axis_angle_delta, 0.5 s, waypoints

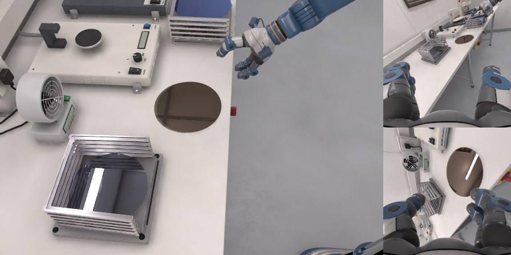R 579 -445 164, 79 22 -57, -55 -15 -82, 72, tips 0 -48 116, 15 47 117, -15 47 117. L 421 184 245, 63 -74 -23, -77 -57 -28, 115, tips 0 72 116, 15 -71 117, -15 -71 117. Camera 588 254 842, 10 -57 -82, -99 -10 -5

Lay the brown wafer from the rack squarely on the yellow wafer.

done
